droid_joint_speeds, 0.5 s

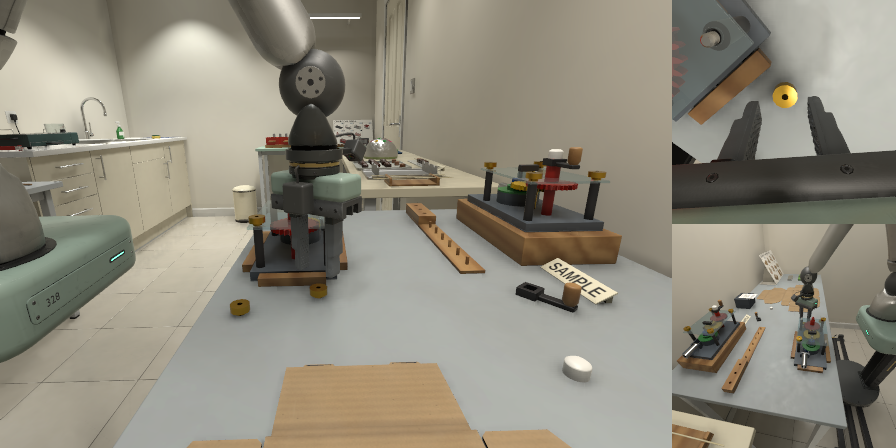R joints -11 26 -9 124 8 30 -56, 450 29 849, 0 0 -100, 80 -60 0, 40. Torso joints 492. Base. Camera 451 -409 1029, 5 96 -28, 100 -6 -1

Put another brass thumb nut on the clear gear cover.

[0.02, 0.05, 0.02, 0.00, 0.01, -0.04, -0.03, 0.64, 0.000, 0.000, 0.000, 0.000]
